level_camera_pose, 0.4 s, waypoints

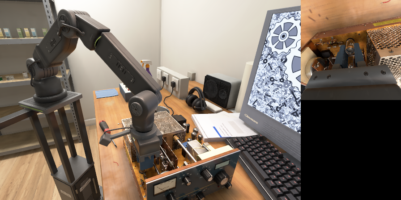R -20 344 329, 0 100 0, -35 0 94, 19. Camera 435, 0 41 91, 100 1 0
R495586332500600500465500594019

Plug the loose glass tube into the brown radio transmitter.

R495589332500600500465500594000
